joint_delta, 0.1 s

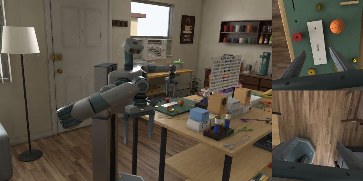R joints 110 104 -82 130 104 -113 68, 285 -543 234, 0 -1 -100, -63 -78 0, 128. L joints 93 112 -88 107 -90 95 -126, 270 712 137, 0 0 -100, 86 -51 0, 78. Torso joints 657. Base. Camera 535 -1494 712, -26 93 -24, 96 28 3

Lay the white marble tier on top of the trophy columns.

L499500493502498492502500 B500500500
